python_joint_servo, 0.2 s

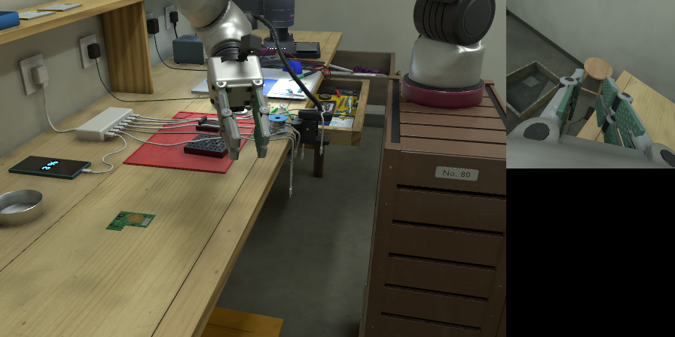R joints -43 39 96 78 58 52, 576 476 190, -38 78 -49, 89 45 2, 29. Camera 398 1117 469, 23 -87 -44, -97 -25 -2
arm.servo_j([-0.752, 0.675, 1.672, 1.370, 1.014, 0.907])
arm.gripper.move(0.029)

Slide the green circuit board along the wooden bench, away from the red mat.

arm.servo_j([-0.737, 0.701, 1.630, 1.307, 0.873, 1.018])
arm.gripper.move(0.000)
